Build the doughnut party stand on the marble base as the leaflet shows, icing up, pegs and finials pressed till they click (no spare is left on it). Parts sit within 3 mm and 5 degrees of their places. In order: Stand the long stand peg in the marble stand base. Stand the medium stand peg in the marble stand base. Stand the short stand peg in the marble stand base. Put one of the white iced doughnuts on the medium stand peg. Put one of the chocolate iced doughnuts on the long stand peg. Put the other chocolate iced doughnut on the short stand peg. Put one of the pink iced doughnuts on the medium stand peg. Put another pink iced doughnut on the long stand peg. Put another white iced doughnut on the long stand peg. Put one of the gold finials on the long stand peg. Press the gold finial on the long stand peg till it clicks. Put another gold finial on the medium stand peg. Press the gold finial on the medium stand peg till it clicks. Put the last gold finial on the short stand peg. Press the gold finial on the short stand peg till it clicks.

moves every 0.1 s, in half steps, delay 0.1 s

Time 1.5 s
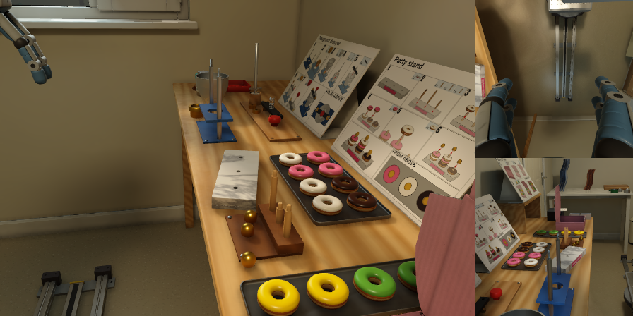C525 R405532392500600500402500479126t518426647i518574647m482574647r482426647e382426311

hold
R500498500t500504500i500496500m500496500r500504500
R500496500t500507500i500493500m500493500r500507500
Rt500510500i500490500m500490500r500510500
Rt500510500i500490500m500490500r500510500
Rt500509500i500490500m500490500r500510500
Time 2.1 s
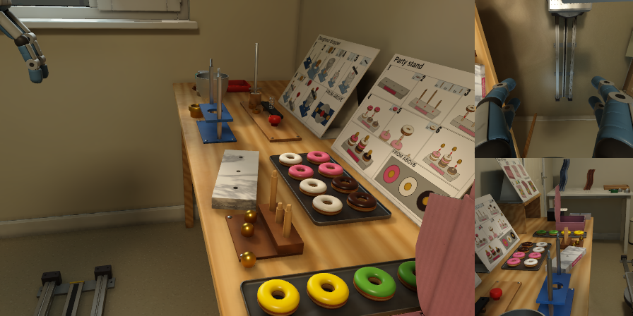C525 R405532392500600500402500479117t518433647i518566647m482566647r482434647e382426311

Rt500507500i500489500m500489500r500511500
Rt500505500i500489500m500489500r500511500
Rt500505500i500489500m500489500r500511500 B501500499
Rt500506500i500489500m500489500r500511500 B505500495
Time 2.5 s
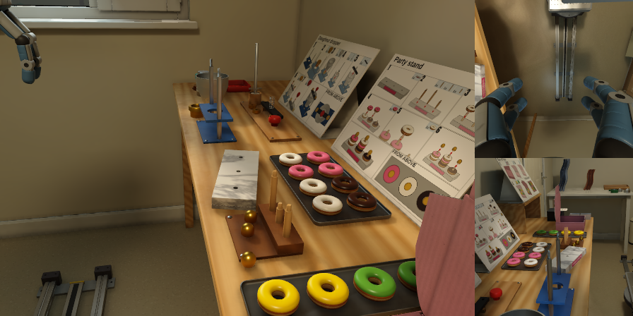C525 R405532392500600500402500479094t518444647i518554647m482554647r482446647e382426311

Rt500507500i500489500m500489500r500511500 B513500489
Rt500508500i500489500m500489500r500511500 B522500481
Rt500509500i500489500m500489500r500511500 B530500473
Rt500509500i500488500m500488500r500512500 B538501465
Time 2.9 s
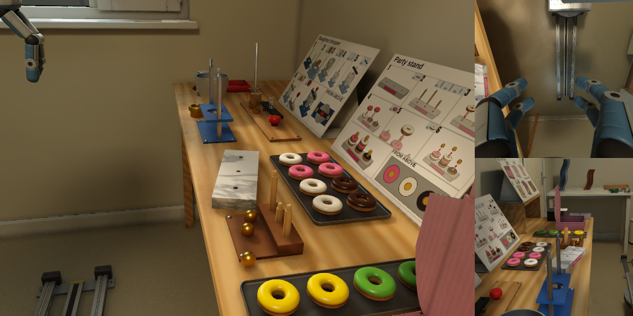C525 R408532396500600500402500482073t518451647i518541647m482541647r482459647e383426315

Rt500509500i500488500m500488500r500512500 B545502458
Rt500509500i500488500m500488500r500512500 B551504452
Rt500510500i500488500m500488500r500512500 B557506447
Rt500510500i500489500m500489500r500508500 B561508442
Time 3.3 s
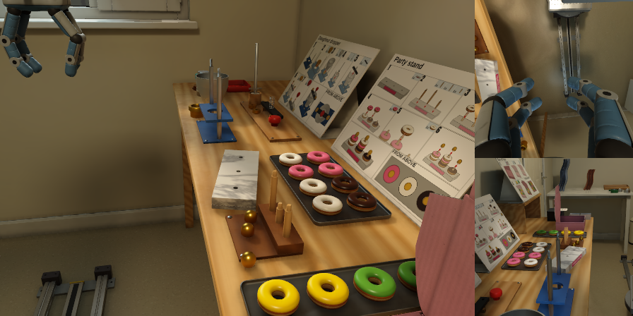C525 R420532409500600500400500491052t518461647i518529647m482529647r482471647e388426333

Rt500511499i500494499m500494499r500506499 B565511438
Rt500511499i500496499m500496499r500505499 B566515435
Rt500511500 B567518433
Rt500504499i500491498m500491498r500509498 B567521431
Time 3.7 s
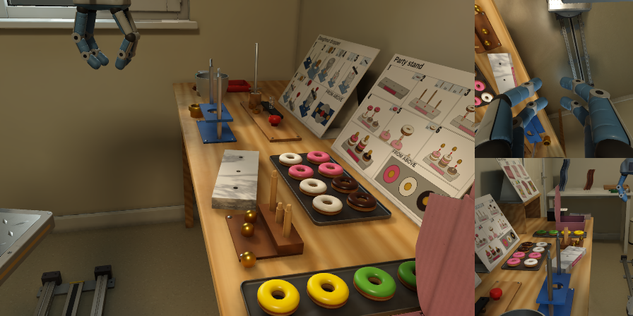C525 R442532429500600500401500510026t518476646i518517646m482517646r482482647e396426359

Rt500499500i500501500m500501500r500499500 B565524430
Rt500501500i500500501m500500501r500499500 B562527430
Rt500506499i500494498m500494498r500506498 B557529431
Rt500518493i500476489m500476489r500524489 B553530433
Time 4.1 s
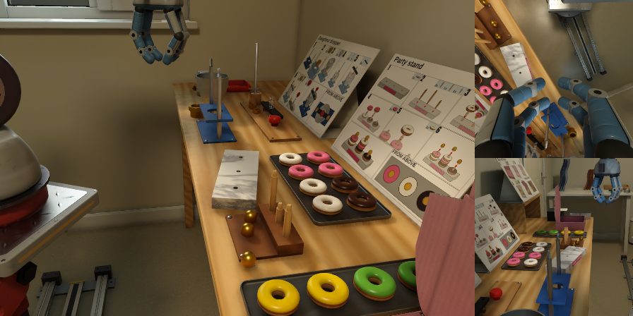C525 R464532443500600500405500530019t518480646i518515646m482515646r482485646e404426383

Rt500500501i500502500m500502500r500499501 B548529437
Rt500497502 B542529440
Ri500513505 B536528445
Rm500505502 B531525450
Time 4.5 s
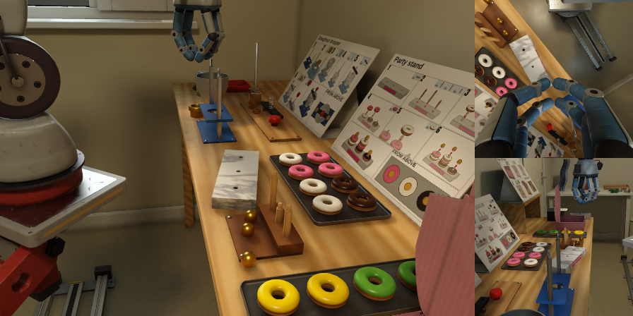C525 R481532449500600500412500547008t518486646i518510644m482511645r482489645e412426401

B526523456
B520520462
B516516469
B511512477
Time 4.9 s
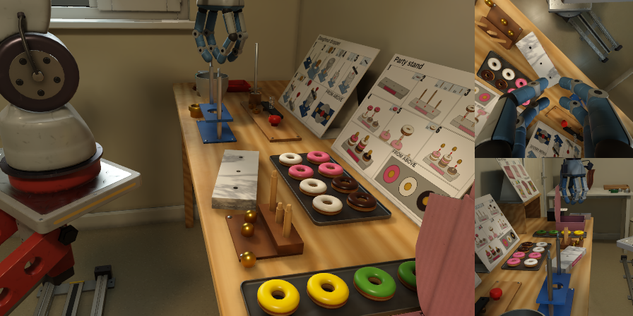C525 R492532449500600500418500558016t518484646i518516647m482516647r482485647e417426410

B507508485
B504504492
hold
hold
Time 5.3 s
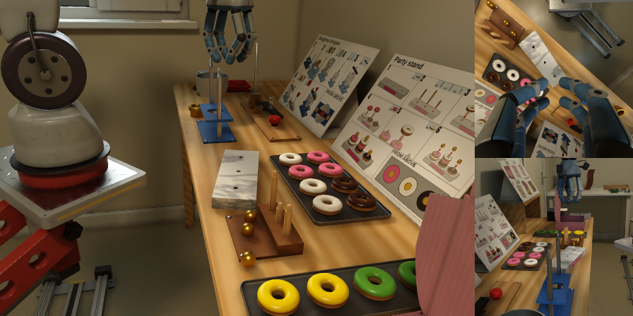C525 R496532448500600500421500562016t518484646i518516647m482516647r482485647e419426413

hold
R502506492500526500500
R506512482500552500500
R512518470500564500500
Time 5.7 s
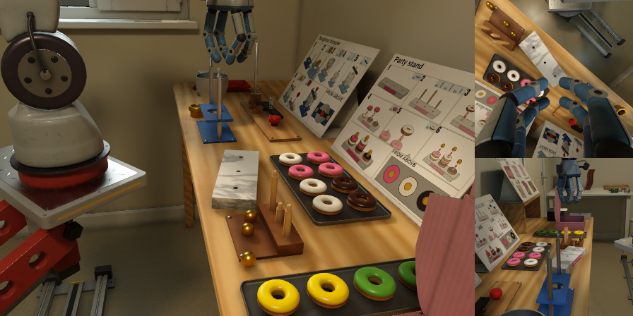C525 R496532447500600500425500566016t518484646i518516647m482516647r482485647e419426413

R516524462500566500500
R519530454500566500500
R521534448500564500500
R521536444500564500500
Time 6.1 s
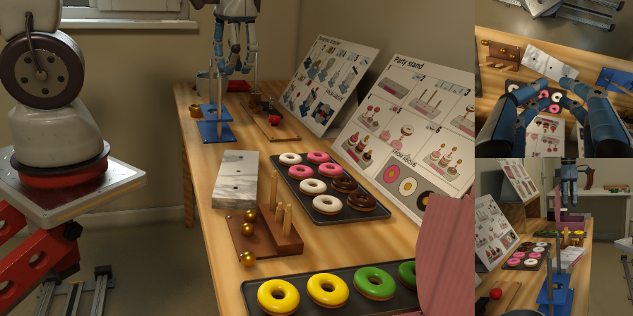C525 R499537440500600500463500593016t518484646i518516647m482516647r482485647e422426413

R523538444500564500500
R521538444498566500500
R523538442498566500500
R523536442498564498500
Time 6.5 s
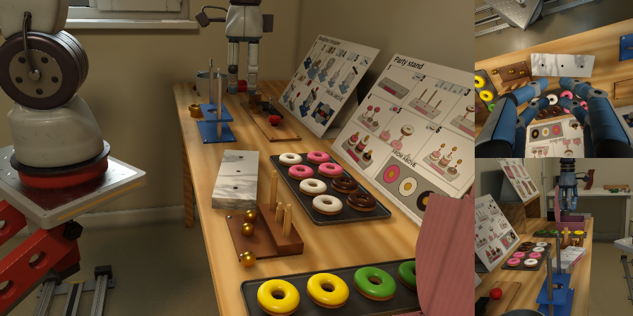C525 R503545429499600501508499600016t518484646i518516647m482516647r482485647e428427414

R523536444498564498500
R521536444500564500500
R523536442500566500500
R523536442498566500500
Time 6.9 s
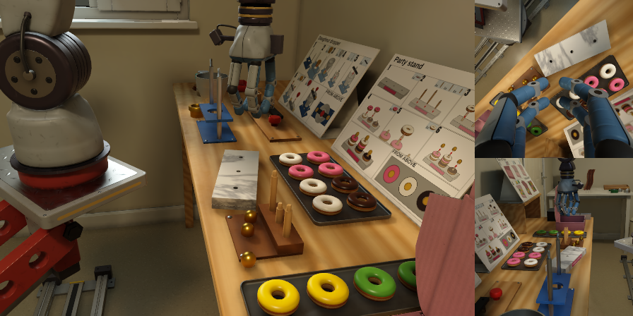C525 R508552417500600500551500586016t518484646i518516647m482516647r482485647e436428413

R523538444498564500500
R523538444500564498500
R521536446500564498500
R519534452498564500500
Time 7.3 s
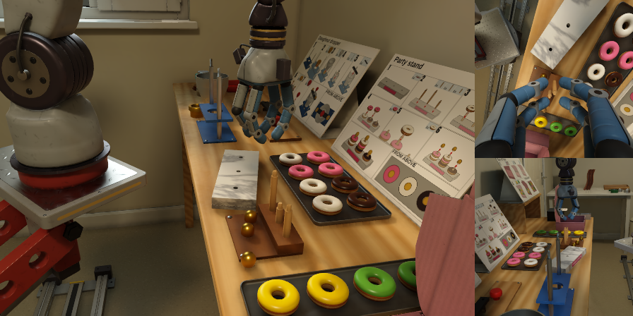C525 R512559407499600500581500558016t518484646i518516647m482516647r482485647e445430410

R516530460498564500500
R512526470500566500500
R508520478500562498500
R504512490500540500500
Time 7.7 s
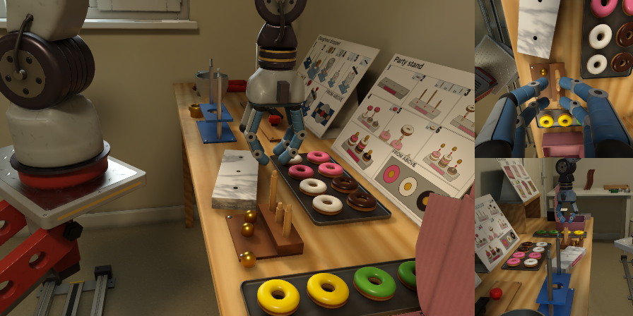C525 R516566397500600500599500510016t518484646i518516647m482516647r482485647e453433406

hold
hold
hold
R502500496
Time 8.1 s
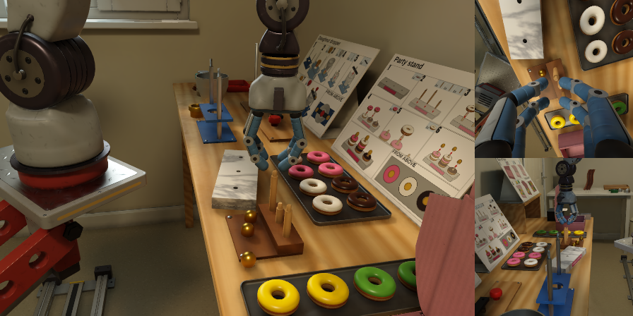C525 R516568396500600500600500492016t518484646i518516647m482516647r482485647e455433405

R504502494
R506514494498500500500
R504528496
R502532498
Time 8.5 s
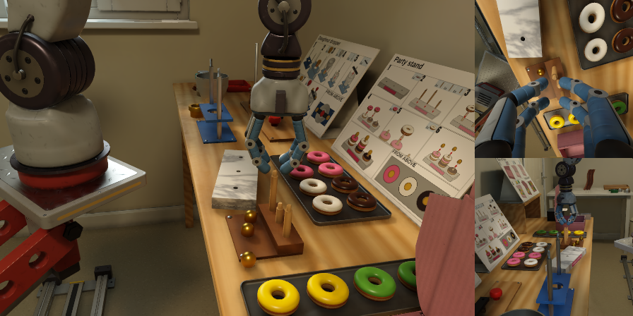C525 R517569395500600500600500493016t518484646i518516647m482516647r482485647e456434405

R500528498t500501500i500498500m500498500r500502500
R500520500t500505500i500495500m500495500r500505500
R500514500m500495500
R500506500t500505500i500495500m500495500r500504500
